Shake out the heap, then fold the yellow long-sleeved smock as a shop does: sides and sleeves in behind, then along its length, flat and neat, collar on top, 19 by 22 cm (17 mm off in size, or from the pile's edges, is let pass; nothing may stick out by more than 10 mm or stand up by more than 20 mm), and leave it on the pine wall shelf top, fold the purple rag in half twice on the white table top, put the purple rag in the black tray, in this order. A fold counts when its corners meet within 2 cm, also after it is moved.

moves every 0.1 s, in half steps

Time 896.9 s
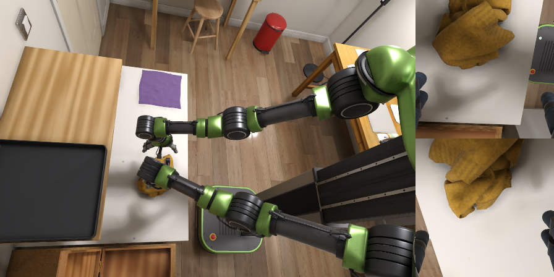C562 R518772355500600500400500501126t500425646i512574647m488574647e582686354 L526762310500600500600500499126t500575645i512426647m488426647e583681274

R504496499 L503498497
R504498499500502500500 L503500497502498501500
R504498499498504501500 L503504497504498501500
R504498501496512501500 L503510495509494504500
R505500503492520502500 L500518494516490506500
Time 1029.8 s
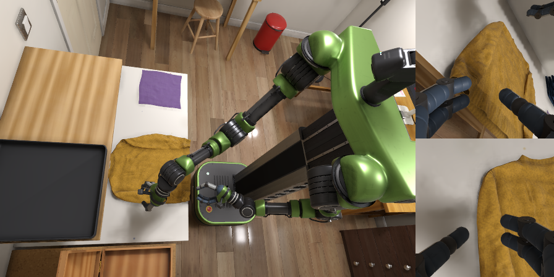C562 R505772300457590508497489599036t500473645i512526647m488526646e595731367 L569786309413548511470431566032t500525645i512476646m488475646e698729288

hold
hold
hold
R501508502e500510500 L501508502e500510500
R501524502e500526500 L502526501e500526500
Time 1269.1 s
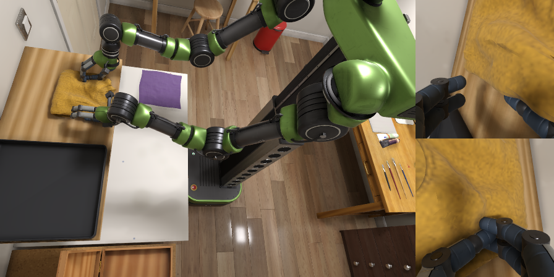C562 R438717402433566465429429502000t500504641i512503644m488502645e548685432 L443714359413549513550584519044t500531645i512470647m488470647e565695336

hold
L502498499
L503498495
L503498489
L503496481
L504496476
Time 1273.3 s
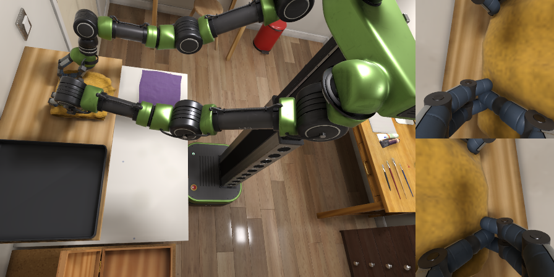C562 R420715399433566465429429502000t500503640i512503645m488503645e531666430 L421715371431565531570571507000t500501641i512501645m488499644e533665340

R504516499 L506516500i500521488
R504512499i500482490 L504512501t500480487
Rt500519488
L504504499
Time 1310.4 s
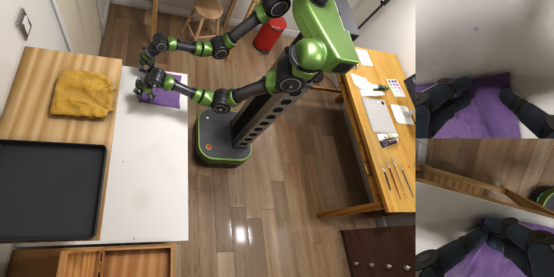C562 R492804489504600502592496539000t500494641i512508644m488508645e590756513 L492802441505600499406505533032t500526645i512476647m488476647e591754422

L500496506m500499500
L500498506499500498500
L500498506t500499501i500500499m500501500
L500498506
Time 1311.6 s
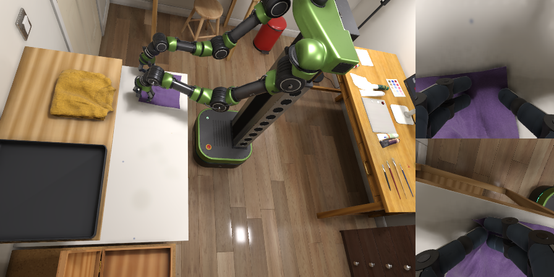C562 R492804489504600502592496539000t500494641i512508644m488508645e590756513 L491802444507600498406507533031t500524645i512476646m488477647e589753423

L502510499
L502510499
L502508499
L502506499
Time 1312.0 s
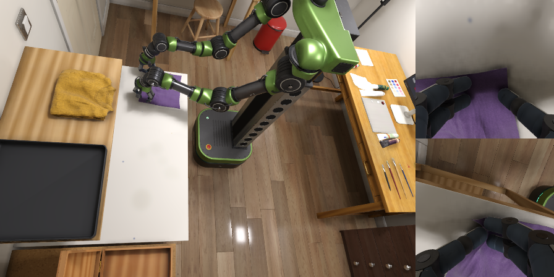C562 R492804489504600502592496539000t500494641i512508644m488508645e590756513 L491804444507600498406507533030t500524645i512476646m488477647e589753423

hold
Rm500481491
Lt500501501
Lt500502501
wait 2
L504504499501500502500
L504504499501500504500t500500501i500502501m500501500
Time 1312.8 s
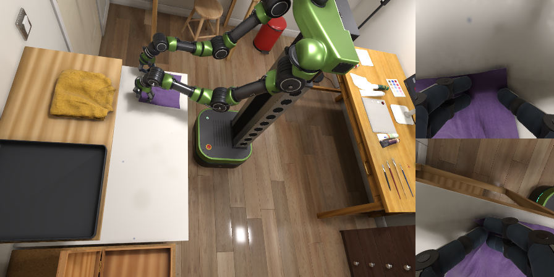C562 R492804489504600502592496539000t500494641i512508644m488508645e590755513 L491804444506600498406506533030t500523645i512476646m488477647e589753423

Lt500497499i500502500m500504499
L506504500t500492498i500505499m500507498
Lt500486495i500510497m500512496
L507504502499500498500t500484494i500512496m500512496
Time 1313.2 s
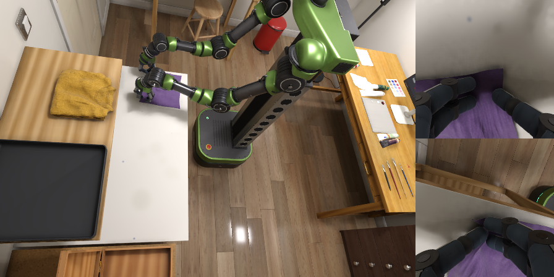C562 R492804489504600502592496539000t500494641i512508644m488508645e590755513 L492805444505600499406505533013t500514642i512483645m488486644e591754423

Lt500486495i500511497m500511497
L505498503t500493498
L504498501499500498500t500512506i500494504m500492504
L504498501t500513506i500493504m500491504
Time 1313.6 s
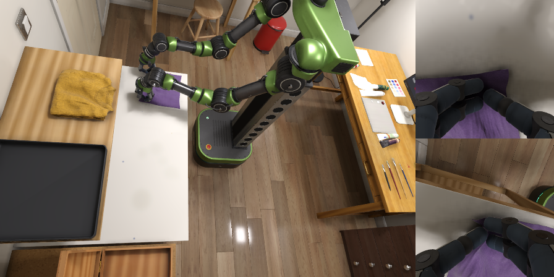C562 R492804489504600502592496539000t500494641i512508644m488508645e590756513 L492805444506600498406506533004t500510642i512488645m488489644e591754423

L504500501
L505502503t500505502m500498501
L505502503t500501501i500501500m500502500
L505502503499500498500t500496499i500505498m500506498
Lt500490496i500510496m500511496
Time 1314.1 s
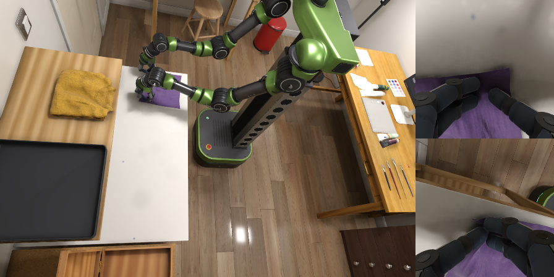C562 R492804489504600502592496539000t500494641i512508644m488508645e590755513 L492804444506600498406506533009t500512643i512486646m488487646e591754423

L507504502t500483492i500515494m500515494
Lt500484492i500514495m500513495
L504498501m500510496
L504498501t500491496m500508497
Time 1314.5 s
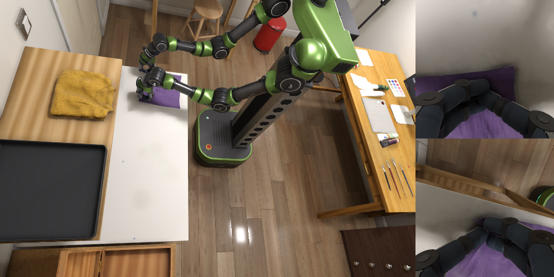C562 R492804489504600502592496539000t500494641i512508644m488508645e590756513 L493805444507600498406507533000t500502639i512496642m488496642e591754423

L505498503499500498500t500510505i500494503m500494503
Lt500503503i500499502m500499502
Lt500505505i500498503m500498503
Li500499503
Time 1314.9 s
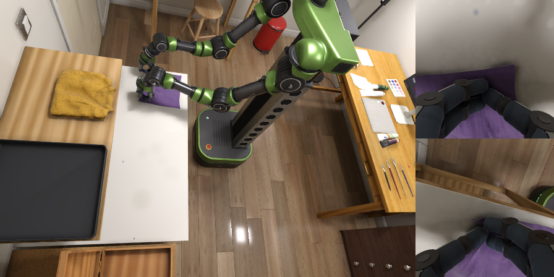C562 R492804489504600502592496539000t500494641i512508644m488508645e590755513 L493805445507600498406508533000t500506643i512495644m488494645e591754423

L502502499t500501503i500500502m500501502
Lt500499502i500502501m500503501
Lt500498502i500503501m500504501
Lt500497501i500504500m500505500
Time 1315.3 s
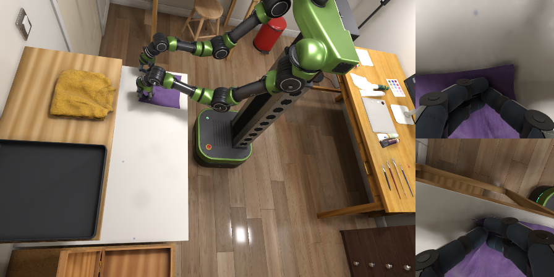C562 R492804489504600502592496539000t500494641i512508644m488508645e590755513 L493804445507600498406508533000t500505645i512495647m488494647e590754423

Lt500496498i500504498m500505498
Lt500484491i500514493m500515492
Lt500475483i500522488m500523487
Lt500473482i500524487m500525486
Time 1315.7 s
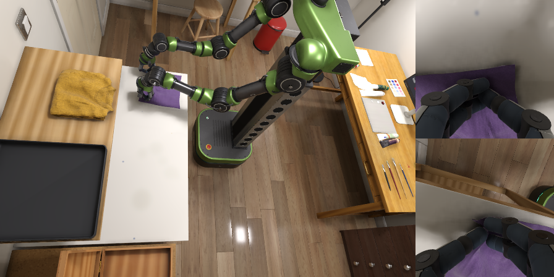C562 R492804489504600502592496539000t500494641i512508644m488508645e590755513 L493804445508600498406508533000t500500643i512496646m488497646e591754423

Lt500476483i500524487
Lt500479485
hold
Lm500520488
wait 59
L502502499
L502498499
L502494499
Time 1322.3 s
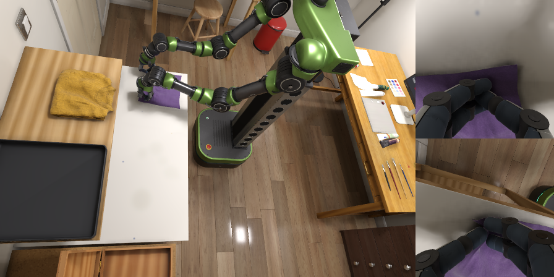C562 R492804489504600502592496539000t500494641i512508644m488508645e590755513 L494804445508600498406508533000t500498642i512499645m488501645e591754423

L500492500500500500500i500521488
L502490499
L502488499t500480486m500519489
L500490500t500489492i500510493m500510493
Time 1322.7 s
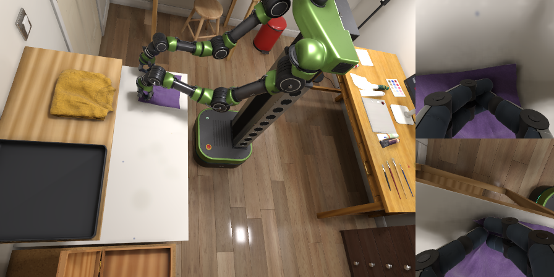C562 R492804489504600502592496539000t500494641i512508644m488508645e590756513 L493803445508600498406508533000t500498642i512500645m488501645e591754423

Lt500509500i500492499m500492499
L496496499t500521503i500484501m500480501
L493498498501502502500t500524504i500481502m500479502
L493498496i500482503m500482503
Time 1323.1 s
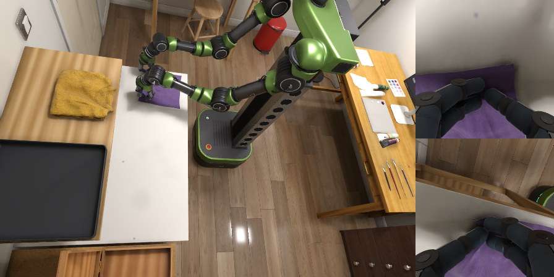C562 R492804489504600502592496539000t500494641i512508644m488508645e590756513 L493803444508600498406508533010t500514644i512488646m488486646e590753423

L493498496i500490501
L493498496i500496500m500497500
L491498498501500502500
L491498498
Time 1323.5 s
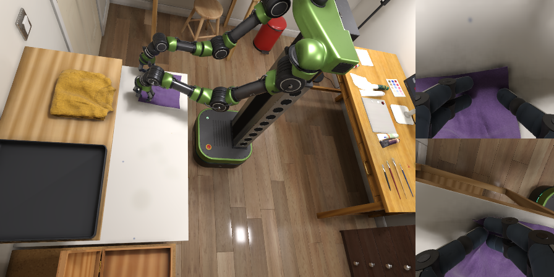C562 R492804489504600502592496539000t500494641i512508644m488508645e590756513 L491803444507600498406507533028t500523645i512478647m488478646e589753423

L493498498501502502500
L493498498501502502500
L493498498
L493498498
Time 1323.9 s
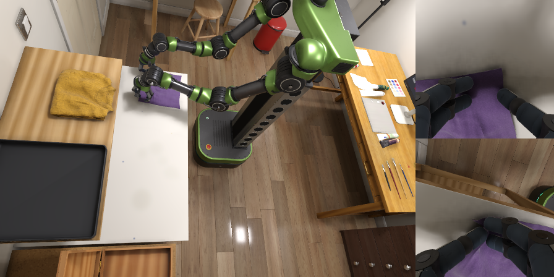C562 R492804489504600502592496539000t500494641i512508644m488508645e590756513 L489802443506600498406506534028t500523645i512478646m488478646e588752423

L495498497
L498500499501500502500
L500502500
L502506499
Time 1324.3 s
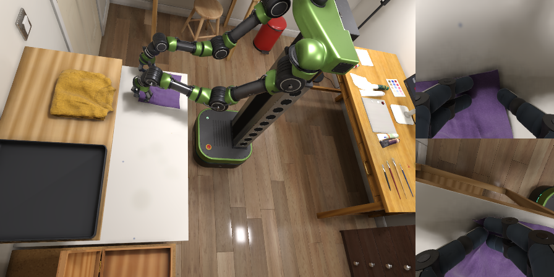C562 R492804489504600502592496539000t500494641i512508644m488508645e590756513 L489803443505600498406506534028t500523645i512478646m488478646e587752423

L502508499
L502510499
L502510499
L502508499
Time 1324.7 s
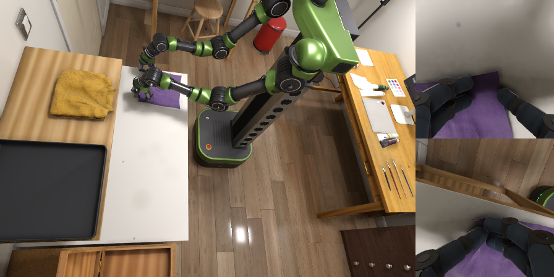C562 R492804489504600502592496539000t500494641i512508644m488508645e590756513 L488804443505600498406505534027t500523645i512478646m488478646e588752423

L504508499
L504508499t500501501
hold
Lt500502501
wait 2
Lt500503501
Lt500502501
L506508500t500498500i500503500m500502500
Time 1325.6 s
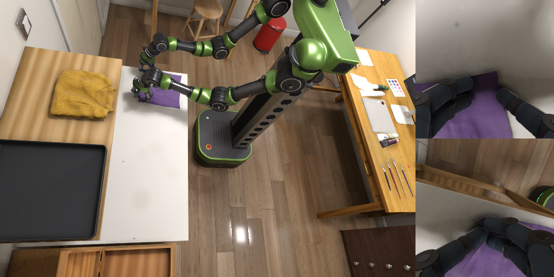C562 R492804489504600502592496539000t500494641i512508644m488508645e590755513 L488804443504600499406504534026t500522645i512478646m488478646e588752423

Lt500494499i500506499m500505499
L508508500t500488496i500510497m500510497
L511508501t500486495i500510497m500511497
Lt500485494i500511496m500511496
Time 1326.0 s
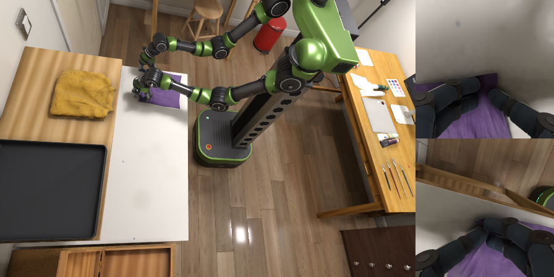C562 R492804489504600502592496539000t500494641i512508644m488508645e590755513 L489805443505600498406505534006t500510641i512487644m488488644e588752423

L509504502t500492497i500507498m500507498
L507502502t500497500i500505499m500503500
L507502502i500503500
L507502502t500499501
L507502502t500501502i500501501m500500501
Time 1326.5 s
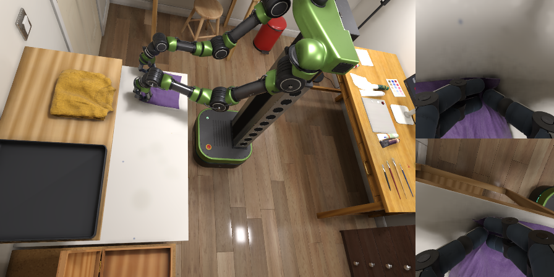C562 R492804489504600502592496539000t500494641i512508644m488508645e590755513 L489805444505600498406505534000t500507641i512491643m488491643e589753423

Lt500502502i500499501m500499501
Lt500503502m500498501
Lt500503502i500498501m500498501
Lt500504502i500497502m500497502
Lm500497502
Lt500504502i500497502m500497502
hold
Lt500504502
L506506500t500504502i500496502m500496501
L509506502t500506502i500495502m500495501
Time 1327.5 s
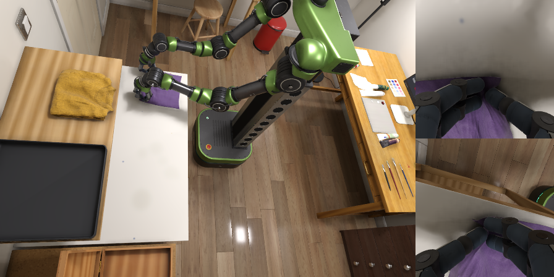C562 R492804489504600502592496539000t500494641i512508644m488508645e590755513 L490805444505600498406505534002t500510643i512491645m488490645e589753423

L513506501t500507502i500493501m500494501
L515506502t500507502i500493501
L515508502t500508502i500493501m500495501
L516508504t500507502i500494501m500496501
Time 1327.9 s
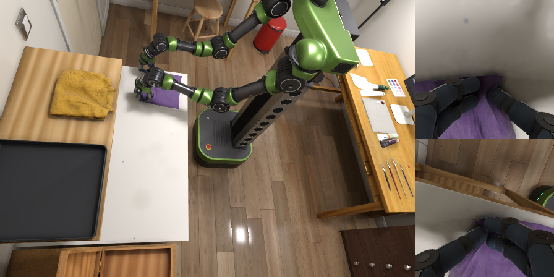C562 R492804489504600502592496539000t500494641i512508644m488508645e590755513 L491804443504600498406505534012t500514644i512485646m488485646e590754423

L516508504t500507502i500496501m500496501
L518508503i500497501m500498501
L516510504499502496500t500498500i500502500m500503500
L515510502498502494500t500486495i500511496m500512496
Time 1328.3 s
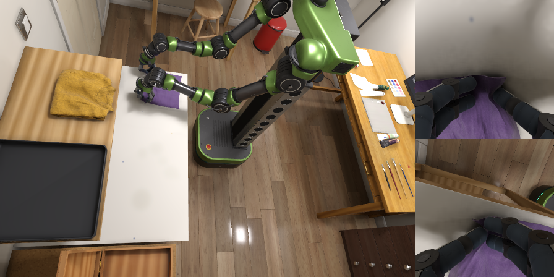C562 R492804489504600502592496539000t500494641i512508644m488508645e590755513 L492804443504600498406504534019t500518645i512482647m488483647e592754423

L515512502t500475488i500520492m500520492
L515510500t500473485i500521490m500520490
Lt500481489i500517493m500516493
L509504502
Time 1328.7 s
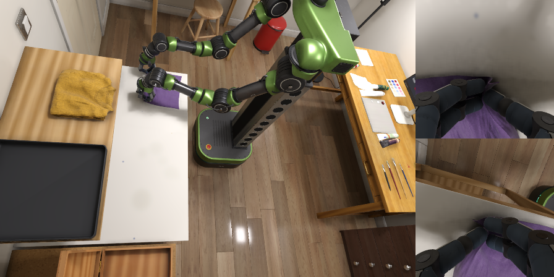C562 R492804489504600502592496539000t500494641i512508644m488508645e590755513 L494805444506600497406507535000t500507640i512493643m488492644e592755423

hold
Lm500516493
Lt500481490
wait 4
R502496501 L506502500i500515493
R502492501 L506498500500500500500
R504486501499500502500 L508488500501500504500m500517492
